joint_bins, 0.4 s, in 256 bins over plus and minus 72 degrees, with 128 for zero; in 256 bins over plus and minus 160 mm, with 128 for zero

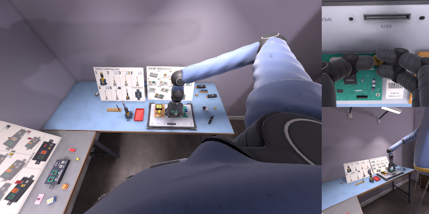R joints 85 56 -114 129 -70 -19 98, 503 -299 825, -1 0 -100, 47 88 0, 2, tips 0 -13 157, 15 10 159, -15 13 159. Torso joints 772. Base. Head -22 54. Camera 123 -35 1578, 54 -22 -81, -38 -93 0

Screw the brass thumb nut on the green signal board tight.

127 128 130 129 127 127 201 0 128 128 128 128 128 128 128 128 128 127 128 128 128 128 128
